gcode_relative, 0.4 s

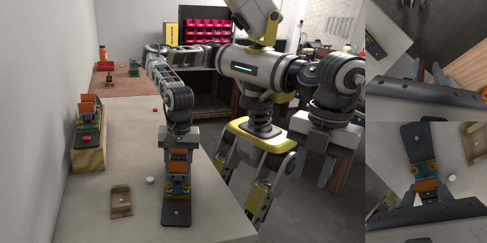R 430 72 90, -1 -1 -100, 80 -60 0, 51. L 334 388 216, -1 0 -100, -21 98 0, 34. Base. Camera 786 555 514, -55 -72 -42, -81 59 3

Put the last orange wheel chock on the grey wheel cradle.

T1 G91 G1 X0.0 Y0.5 Z-3.0 A0.0 B0.0 C0.0 S41.5
